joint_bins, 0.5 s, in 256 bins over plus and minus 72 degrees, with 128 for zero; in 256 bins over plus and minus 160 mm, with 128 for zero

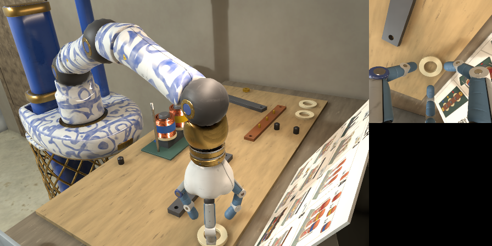R joints 9 62 3 43 -3 74 -16, 690 -82 51, 0 0 -100, 98 18 0, 61, tips 0 -38 141, 34 19 141, -33 19 141. Torso joints 531. Base. Camera 993 -407 498, -65 60 -46, 71 70 -9

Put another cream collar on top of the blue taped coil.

128 131 128 130 128 123 128 91 128 131 127 125 126 127 131 126 127 128 128 128 128
